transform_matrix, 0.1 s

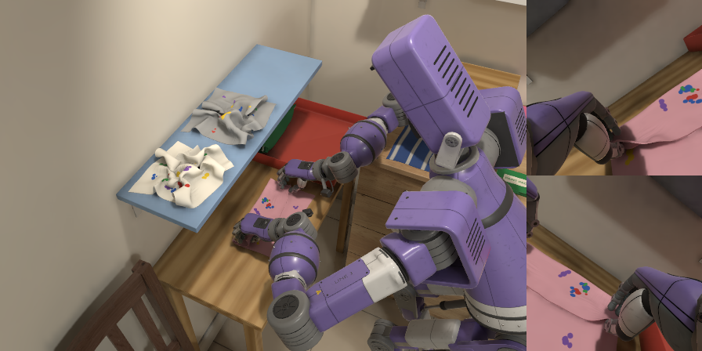R 540 -34 27, 34 3 -94, 94 7 34, 14, tips 15 33 124, 21 62 125, 4 61 125, -13 60 122. L 543 182 25, 34 3 -94, -94 -8 -34, 13, tips 15 -33 124, 21 -61 125, 4 -62 125, -12 -61 122. Base. Camera 37 833 1168, 38 -56 -73, -85 -53 -4
right matrix: -0.078 0.936 0.343 0.540 0.997 0.072 0.030 -0.034 0.003 0.344 -0.939 0.027; gripper: 0.014; thumb: 0.015 0.033 0.124; index: 0.021 0.062 0.125; middle: 0.004 0.061 0.125; ring: -0.013 0.060 0.122
left matrix: 0.081 -0.936 0.343 0.543 -0.997 -0.076 0.027 0.182 0.001 -0.344 -0.939 0.025; gripper: 0.013; thumb: 0.015 -0.033 0.124; index: 0.021 -0.061 0.125; middle: 0.004 -0.062 0.125; ring: -0.012 -0.061 0.122
base: 0.000 0.000 0.000

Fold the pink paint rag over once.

right matrix: -0.078 0.956 0.281 0.534 0.997 0.072 0.030 -0.035 0.009 0.283 -0.959 0.029; gripper: 0.022; thumb: 0.015 0.028 0.124; index: 0.021 0.065 0.125; middle: 0.004 0.066 0.125; ring: -0.013 0.066 0.122
left matrix: 0.081 -0.956 0.281 0.536 -0.997 -0.077 0.027 0.182 -0.004 -0.282 -0.959 0.027; gripper: 0.023; thumb: 0.015 -0.028 0.124; index: 0.021 -0.064 0.126; middle: 0.004 -0.064 0.126; ring: -0.012 -0.066 0.122
